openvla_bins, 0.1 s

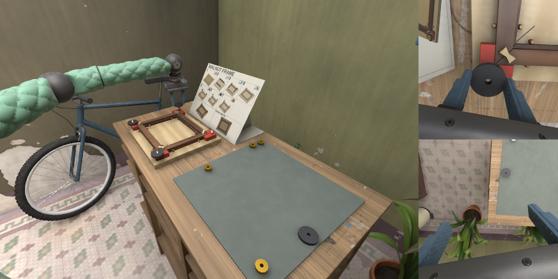R 320 -113 222, 3 84 54, -77 -33 55, 110. L -170 -202 1114, 3 84 54, -92 24 -32, 46. Base. Camera 519, -3 -84 -54

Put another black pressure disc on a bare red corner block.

128 128 128 128 128 128 255 128 128 128 128 128 128 84 128 128 128
